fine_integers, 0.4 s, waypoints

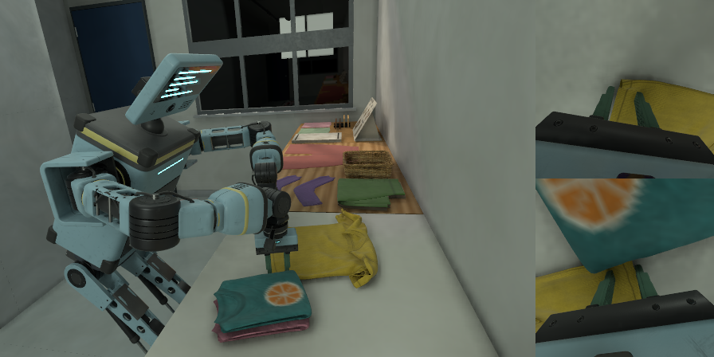R 547 -181 19, 0 0 -100, -96 -26 0, 36. L 474 69 18, 1 0 -100, 96 27 1, 36. Base. Camera 724 -956 556, -22 92 -31, 97 21 -7
54656,-18110,1860,-24966,19037,-45,3641,47359,6853,1757,18984,24910,27,3619,0,0,0

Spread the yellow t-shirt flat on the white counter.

54658,-18113,1469,-24965,19038,-46,3641,47361,6851,1496,18984,24907,29,3619,-15,-12,2
